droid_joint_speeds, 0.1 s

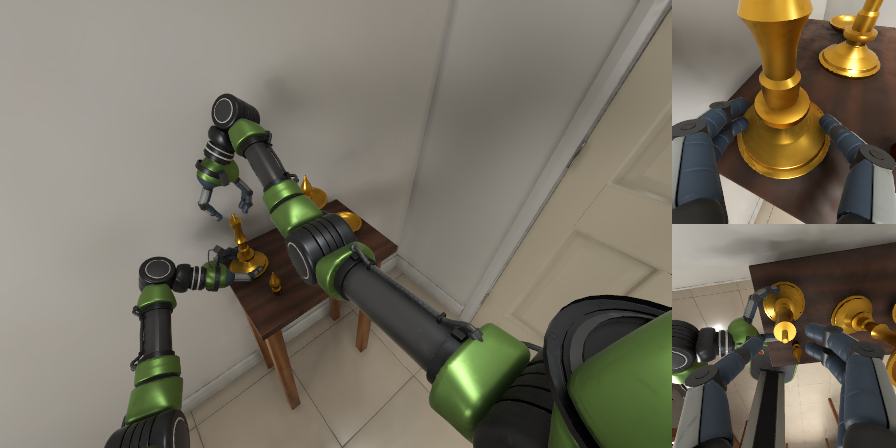R joints -15 70 49 43 -112 109, 726 24 1022, 0 0 -100, 26 -96 0, 47, tips 0 -33 145, 12 31 147, -12 31 147. L joints 0 30 74 66 -98 24, 720 27 830, 59 -66 -46, -78 -62 -11, 79, tips 0 49 145, 12 -47 147, -12 -48 146. Torso joints 466. Base. Camera 112 -29 1478, 69 -26 -67, -36 -93 0

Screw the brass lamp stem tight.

[-0.01, -0.11, 0.04, -0.02, 0.06, -0.05, 0.63, 0.000, 0.000, 0.000, 0.000, 0.000, 0.000, 0.000, 0.000, 0.000, 0.00, 0.00, 0.00, 0.00, 0.00, 0.00, 0.40, 0.000, 0.000, 0.000, 0.000, 0.000, 0.000, 0.000, 0.000, 0.000, 0.000, 0.000, 0.000, 0.00]
